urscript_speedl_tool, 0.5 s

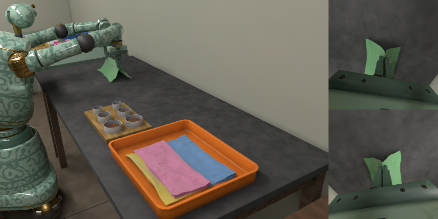R -295 514 1790, -1 100 0, -90 -1 -44, 2. L -403 514 2016, -1 100 -1, 90 1 44, 2. Base. Camera 606, -2 41 91, 100 4 0

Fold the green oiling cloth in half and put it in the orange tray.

speedl(in_tool([0.003, 0.031, -0.125, 0.00, 0.00, -0.02]), a=5) # right
rq_move(247) # right
speedl(in_tool([-0.005, -0.035, -0.124, 0.00, 0.00, 0.00]), a=5) # left
rq_move(246) # left
set_base([0.000, 0.000, 0.000])
